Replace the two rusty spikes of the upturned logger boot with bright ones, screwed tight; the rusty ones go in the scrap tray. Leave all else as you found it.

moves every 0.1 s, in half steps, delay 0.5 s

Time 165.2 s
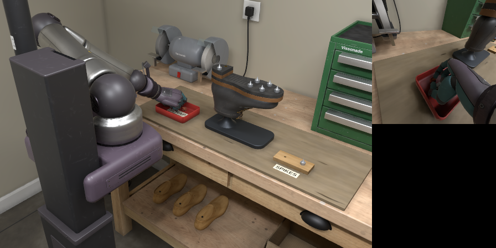C531 R490675581514587548599487495004t517533606i518559608m507545563r490543556l478542551e397580520

R504400493504506501500t500498500m500498507r500499504l500499504e520404468
R507372489507512504500m499499507r500497504l500499503e528378453
R514352483517522506500m499500505r500499505l500501504e533368440
R521346474522532509500i500499500l501499504e538368429
R526342469528538513500m500501502r500501503l501499504
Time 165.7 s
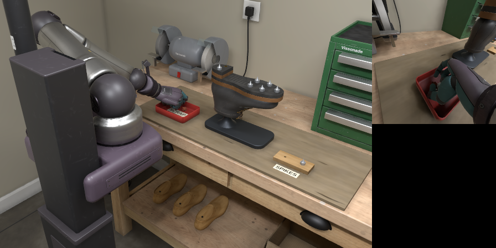C531 R490671581514587548599487495015t517526606i517567608m507544566r490542558l478540552e398576519

R529344466531542516500r500500502
R536346459531540518500
R547354452527538517500
R562366437521534517500
R578382424513528515500
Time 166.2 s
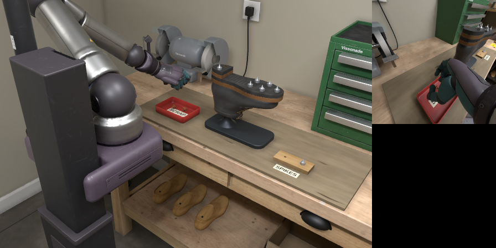C531 R493644579518582555597493479015t517526606i517568607m506543573r490540565l479539558e404551507

R594404409503522515500e592422415
R606426402495514513500e599432421
R616450394487508511500e603442432
R621468391482502508500e600454442
R624482388476498507500
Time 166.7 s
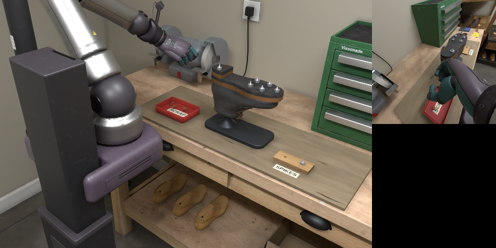C531 R503615569524574563589509456015t517526606i517568607m506544574r490540566l479539559e416531489

R624490388474496506500
R624494388471494508500
R624496388471494508500
R624496388471494508500
R622496387471494508500
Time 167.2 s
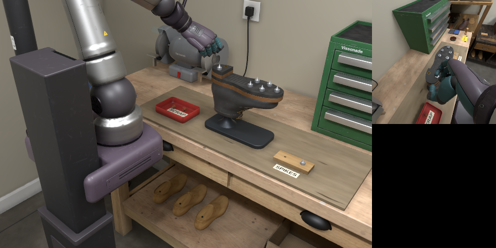C531 R524605549521581555586512450015t517526606i517568607m506544574r490540566l479539559e436520476

R622498387471492508500
R624502388471490508500
R624512388471486508500
R624526388470482505500
R619548391470474505500
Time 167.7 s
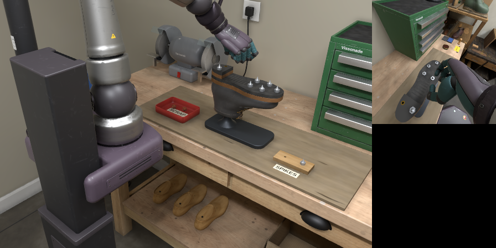C531 R548604527514591539587507452015t517526606i517568607m506544574r490540566l479539559e449517474

R611568397470468503500
R598594408475458502500
R583614421478452499500
R564630437482446498500
R549638450486444497500
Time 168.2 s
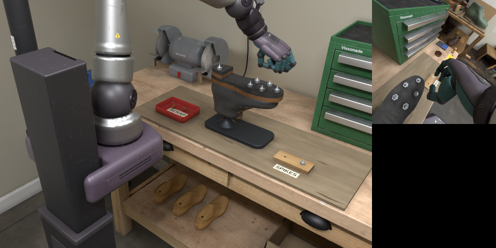C531 R572608506507597522592502460015t517526606i517568607m506544574r490540566l479539559e463520484

R538644462488442499500
R530644468490442500500
R527642474490444498500
R524638477492446498500
R518618484496456499500
